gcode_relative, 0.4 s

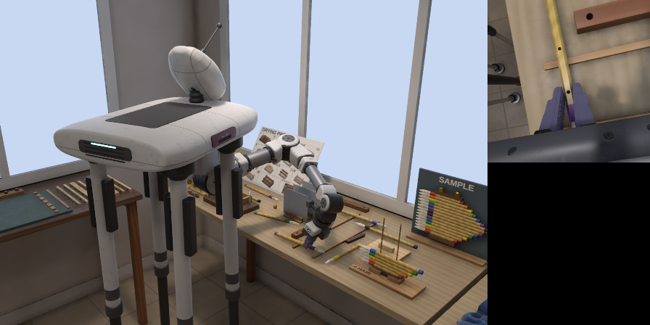R 362 -347 809, 15 41 -90, 94 -34 0, 13. Base. Camera -1072 -856 1665, 83 45 -33, 48 -88 -1

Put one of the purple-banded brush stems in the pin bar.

G91 G1 X-9.7 Y-3.4 Z24.5 A0.0 B0.0 C4.1 S0.3
